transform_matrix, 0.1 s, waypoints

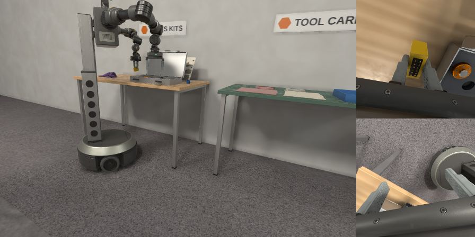R 378 -401 951, 0 0 -100, -100 0 0, 110. L 346 307 930, 0 0 -100, 69 -72 0, 27. Base. Camera -16 -1916 1007, 36 89 -28, 93 -36 4
right matrix: -0.001 -1.000 0.000 0.378 -1.000 0.001 0.001 -0.401 -0.001 0.000 -1.000 0.951; gripper: 0.110
left matrix: 0.721 0.693 0.002 0.346 0.693 -0.721 0.004 0.307 0.004 -0.001 -1.000 0.930; gripper: 0.027
base: 0.000 0.000 0.000

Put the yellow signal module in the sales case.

right matrix: 0.008 -1.000 0.010 0.378 -1.000 -0.008 0.001 -0.402 -0.001 -0.010 -1.000 0.951
left matrix: 0.941 0.339 -0.004 0.339 0.339 -0.941 0.004 0.285 -0.002 -0.005 -1.000 0.931; gripper: 0.018
base: 0.001 0.000 0.000
